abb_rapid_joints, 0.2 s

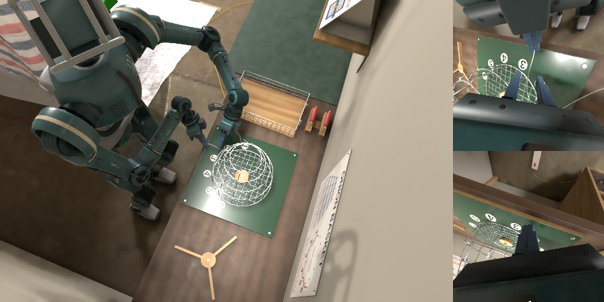R joints 25 -7 -72 95 -11 -109 40, 354 76 46, 50 -18 -85, -35 86 -38, 0. L joints 47 41 -62 98 85 -73 -139, 420 96 75, -13 -51 -85, 3 85 -52, 31. Torso joints 467. Base. Camera 619 -480 1297, -12 40 -91, 94 35 3
T_ROB_R: MoveAbsJ [24.8,-7.3,-72.3,94.6,-11.2,-109.3,40.5], vmax, fine, tool0;
T_ROB_R: g_MoveTo 0.0;
T_ROB_L: MoveAbsJ [46.6,40.6,-62.5,97.7,85.2,-72.8,-138.6], vmax, fine, tool0;
T_ROB_L: g_MoveTo 31.0;
Set_torso [466.6];
Set_base [0.0,0.0,0.0];

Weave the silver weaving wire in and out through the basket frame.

T_ROB_R: MoveAbsJ [24.8,-7.2,-72.4,94.7,-11.2,-109.2,40.4], vmax, fine, tool0;
T_ROB_L: MoveAbsJ [45.1,40.9,-61.6,96.7,87.3,-71.5,-142.7], vmax, fine, tool0;
Set_base [0.0,-0.1,0.0];
